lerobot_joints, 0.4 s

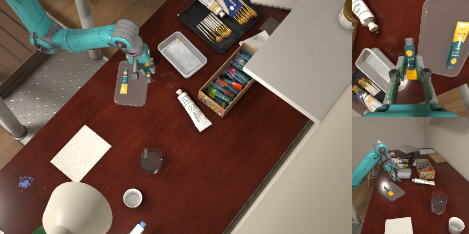R joints -18 4 127 3 -114 71, 741 155 74, 27 14 -95, -74 -60 -29, 21. Camera 1281 -429 1692, -20 29 -93, 78 63 3
{"j1.pos": -18.1, "j2.pos": 4.1, "j3.pos": 127.0, "j4.pos": 2.8, "j5.pos": -113.8, "j6.pos": 71.1, "grip.pos": 22}

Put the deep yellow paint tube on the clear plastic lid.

{"j1.pos": -11.7, "j2.pos": 0.3, "j3.pos": 126.8, "j4.pos": 4.7, "j5.pos": -113.4, "j6.pos": 71.3, "grip.pos": 12}
